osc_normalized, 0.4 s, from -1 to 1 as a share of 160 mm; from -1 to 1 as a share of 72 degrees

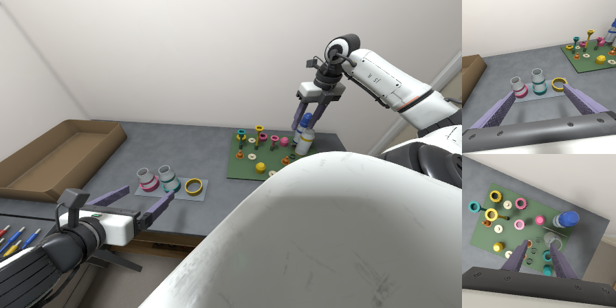R 261 -619 176, 10 -6 -99, -62 -79 -1, 58. L 458 -65 133, 48 -66 -57, -81 -59 0, 128. Base. Head -47 45. Camera 125 -59 528, 48 -51 -71, -73 -68 0

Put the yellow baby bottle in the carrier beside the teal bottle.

[-0.141, -0.224, -0.022, -0.003, -0.001, -0.026, 0.10, 0.000, 0.000, 0.000, 0.000, 0.000, 0.000, -1.00, 0.000, 0.000, 0.000, 0.000, 0.000]
